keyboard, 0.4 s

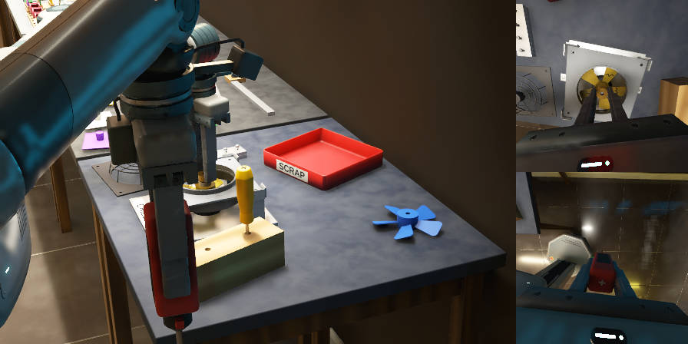R -96 420 685, 0 100 0, 23 0 -97, 42. L -127 688 1483, 0 100 0, 63 0 -78, 26. Base. Camera 777, -1 42 91, 100 3 0

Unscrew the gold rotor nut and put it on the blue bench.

R> x10 L> q46 x26
